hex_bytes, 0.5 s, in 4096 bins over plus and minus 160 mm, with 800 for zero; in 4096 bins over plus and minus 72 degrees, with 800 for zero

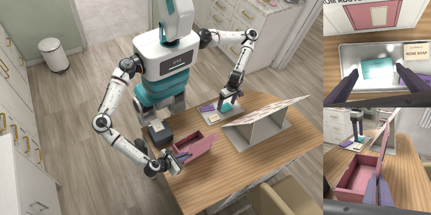R 156 1074 478, 73 49 48, 55 0 -84, 6. L 434 1149 858, 3 100 -4, -87 1 -49, 104. Base. Camera 1183, 1 81 59, 100 -1 0

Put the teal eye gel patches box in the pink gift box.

800800800800800800FFF7FD80A8A58008008002FF800800800
